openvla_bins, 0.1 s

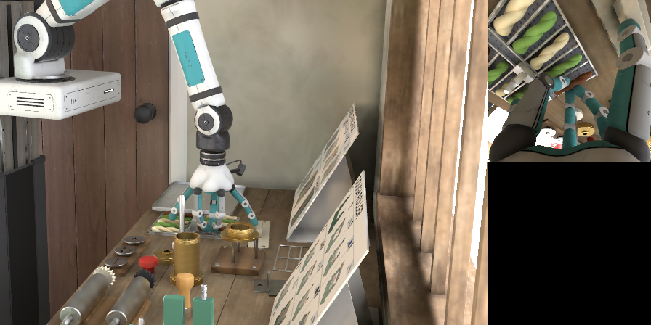R -78 146 1817, -4 97 24, -12 24 -96, 11, tips 0 -14 147, 99 -32 140, 8 11 146, -8 11 147, -97 -31 141. Base. Camera 1423, 2 -97 -24

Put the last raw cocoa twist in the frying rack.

128 130 128 128 128 128 0 128 126 129 128 128 128 129 129 128 127 130 129 128 128 128 128 128 128
